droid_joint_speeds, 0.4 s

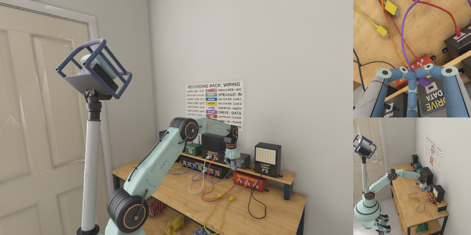R joints 8 35 64 1 61 -30, 638 -87 139, 19 -3 -98, 91 37 17, 1, tips 0 0 131, 11 8 131, -9 6 131. Torso joints 233. Base. Camera -325 -543 628, 72 68 -15, 68 -73 -5

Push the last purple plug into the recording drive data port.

[-0.03, 0.05, -0.08, -0.08, 0.02, 0.12, 1.00, 0.000, -0.005, 0.005, 0.008, 0.005, 0.007, -0.007, 0.005, 0.007, 0.000, 0.000, 0.000, 0.000]
